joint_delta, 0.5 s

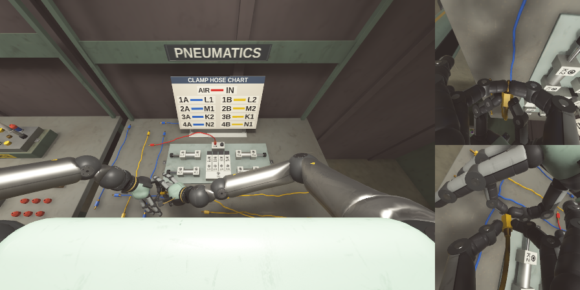R joints 46 13 -107 106 -2 -39 98, 296 240 148, 21 76 -62, 79 24 56, 8, tips 0 -14 144, 23 81 144, 0 11 145, -23 78 145. L joints 68 80 -113 124 -39 -6 -58, 295 268 128, -1 -41 -91, 100 -1 -1, 0, tips 0 11 128, 23 -79 144, 0 -7 131, -23 -86 142. Torso joints 926. Base. Head 0 57. Camera 124 3 819, 54 0 -84, 0 -100 0

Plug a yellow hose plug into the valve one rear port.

R500500500501499500500492t500528484i500500500m500460471r500500500 L500500500500501500500518t500508501i500484490m500490500r500487491 B500500500
